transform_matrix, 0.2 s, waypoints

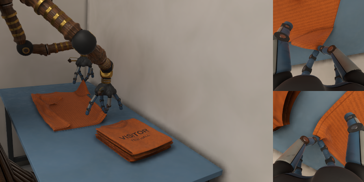R 591 -237 867, 0 0 -100, 0 100 0, 0, tips 0 -10 179, 116 0 177, 0 9 178, -115 0 177. L 654 262 935, 0 0 -100, -51 86 0, 0, tips 0 9 179, 116 0 177, 0 -10 179, -116 0 177. Base. Camera -124 -1631 1489, 53 79 -30, 84 -54 7
right matrix: -1.000 0.003 -0.001 0.591 0.003 1.000 -0.003 -0.237 0.001 -0.003 -1.000 0.867; gripper: 0.000; thumb: 0.000 -0.010 0.179; index: 0.116 0.000 0.177; middle: 0.000 0.009 0.178; ring: -0.115 0.000 0.177
left matrix: -0.859 -0.512 0.002 0.654 -0.512 0.859 0.002 0.262 -0.003 0.001 -1.000 0.935; gripper: 0.000; thumb: 0.000 0.009 0.179; index: 0.116 0.000 0.177; middle: 0.000 -0.010 0.179; ring: -0.116 0.000 0.177
base: 0.000 0.000 0.000

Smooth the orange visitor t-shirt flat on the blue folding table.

right matrix: -1.000 0.003 -0.004 0.583 0.003 1.000 -0.003 -0.237 0.004 -0.003 -1.000 0.873; thumb: 0.000 0.020 0.157; middle: 0.000 -0.032 0.144
left matrix: -0.904 -0.428 -0.007 0.635 -0.428 0.904 0.005 0.262 0.004 0.007 -1.000 0.949; thumb: 0.000 -0.022 0.156; middle: 0.000 0.032 0.144
